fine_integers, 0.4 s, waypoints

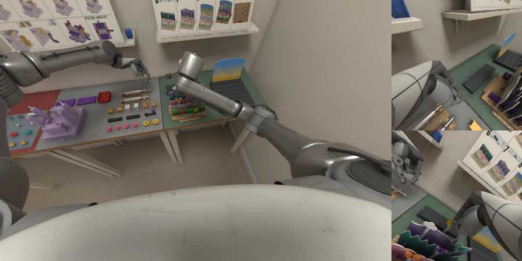R 697 -9 171, 25 2 -97, 96 7 25, 0, tips 18 45 133, 18 56 135, 7 48 68, -11 47 60. L 764 197 136, -25 -47 -85, -94 33 9, 4, tips 16 -36 134, 17 -65 136, 7 -47 80, -11 -44 71. Base. Camera 124 -6 620, 50 -6 -86, -11 -99 0
69711,-902,17141,20130,21598,2751,0,1776,4512,13291,1824,5598,13516,692,4829,6802,-1077,4712,6014,76403,19666,13578,15365,-21216,3304,352,1619,-3633,13437,1676,-6487,13554,677,-4723,8038,-1113,-4365,7088,0,0,0

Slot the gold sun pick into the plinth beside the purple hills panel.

69716,-897,16854,20132,21591,2763,47,2176,8214,11186,2720,1400,10616,689,4798,6791,-1076,4719,6016,76413,19675,13563,15364,-21213,3302,360,1609,-3668,13427,1665,-6547,13536,674,-4663,7975,-1127,-4381,7056,0,1,-2
